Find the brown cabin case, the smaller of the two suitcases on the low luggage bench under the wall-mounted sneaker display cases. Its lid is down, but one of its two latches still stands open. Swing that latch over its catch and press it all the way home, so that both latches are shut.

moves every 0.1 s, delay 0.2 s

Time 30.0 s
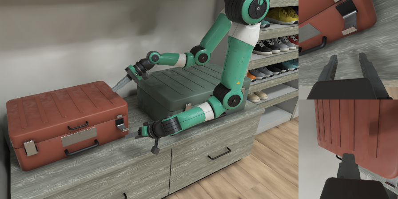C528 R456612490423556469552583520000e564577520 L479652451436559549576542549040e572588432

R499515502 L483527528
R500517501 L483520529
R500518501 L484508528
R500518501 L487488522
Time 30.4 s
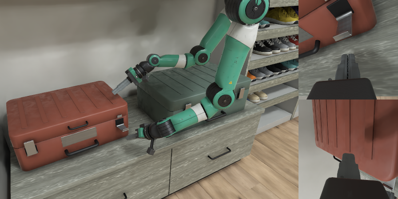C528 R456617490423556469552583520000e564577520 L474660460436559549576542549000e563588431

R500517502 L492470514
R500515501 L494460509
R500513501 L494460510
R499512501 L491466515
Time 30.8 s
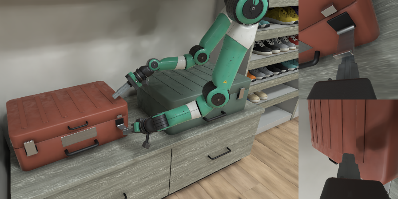C528 R456623491423556469552583520000e563577521 L471654466436559549576542549000e564588432

R499510501 L488472518
R501510501 L489479518
R502509501 L489485517
R503509501 L492490514
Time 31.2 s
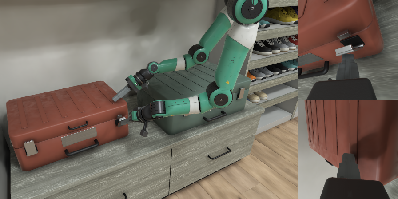C528 R456626491423556469552583520000e562576520 L467644471436559549576542549000e564588433

R503509501 L494494511
R503509501 L497497507
hold
hold
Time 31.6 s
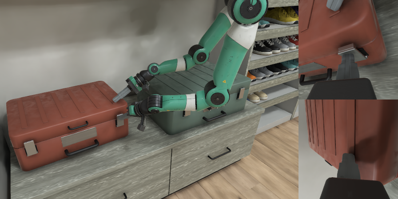C528 R456627491422554469550584520000e562576521 L466641474436560548576542549000e563587434

hold
R504509499 L497499505
R505510498 L497498506
R506511497 L496498507
R507512495 L496497508
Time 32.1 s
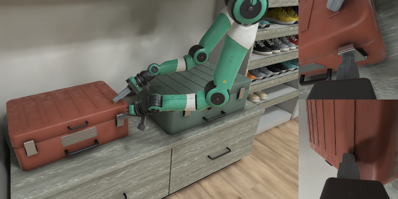C528 R456627491421554469550584520000e562576521 L466641474436560548576542549000e563587434

R508512494 L495497509
R500500501500500500500 L500500501500500500510
L500500501500500500505
hold
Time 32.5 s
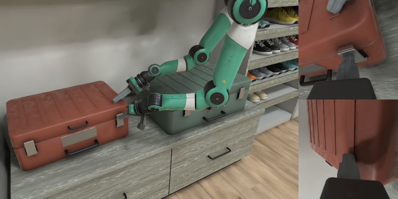C528 R456627491421553470549585520000e563576520 L465641475436560548576542549000e563587434

hold
hold
R500501500
R500500500 L500500500
R500498500 L501500499
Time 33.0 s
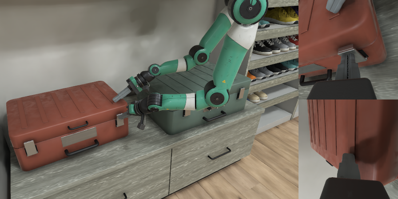C528 R456627491421553470549585520000e563577520 L465641475436560548576542549000e563587434

R500494499500500500540 L503500496500500500540
R500484499500500500540 L509499486500500500540
R501473499500500500540 L516497474500500500540
R501463499500500500540 L522495465500500500540
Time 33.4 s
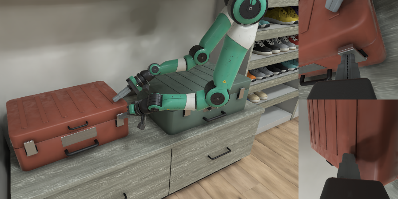C528 R456625491421553470549585520000e563577520 L466641474436560548576542549000e564588434

R502460500500500500540 L525494461500500500540
R501460500500500500540 L524495462500500500540
R501464501500500500540 L521495466500500500537
R501476500500500500540 L514497477
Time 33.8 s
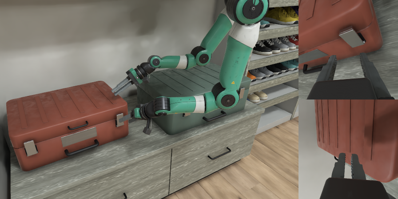C528 R457614491421553470549585520018e565578521 L473639463436560548576542549050e570588432

R500487500500500500540
R500496500500500500526
hold
hold
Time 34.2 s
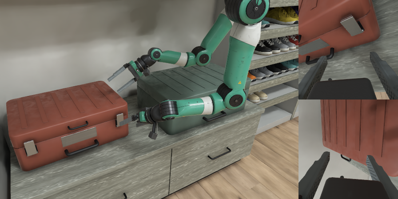C528 R457607491421553470550585520075e565578521 L477638456436560548576542549080e576588432

hold
hold
hold
hold
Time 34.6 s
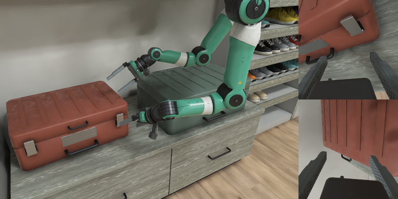C528 R457606491421553470549585520080e565578521 L477638456436560548576542549080e576588432

hold
hold
hold
hold
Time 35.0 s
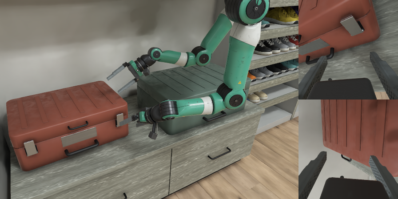C528 R457606491421553470549585520080e565578521 L477638456436560548576542549080e576588432

hold
hold
hold
hold
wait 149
done
